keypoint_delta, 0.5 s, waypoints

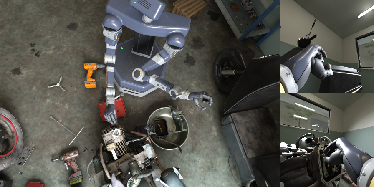R -29 1285 284, 39 43 -81, -36 -75 -56, 8, tips 15 35 125, 24 59 126, 6 56 126, -10 40 66, -22 39 59. L 511 964 315, 57 -4 -82, -40 86 -32, 12, tips 18 -28 106, 17 -66 108, 6 -43 74, -10 -40 66, -22 -39 60. Base. Camera 1641, 10 92 37, 99 -11 0

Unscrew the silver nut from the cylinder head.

R500500500498494495504505503t502521493i498490496m500492497r500500497l500500498 L500500500498504498501496501t500500500i500500500m500499499r500500500l500500500 B500500500
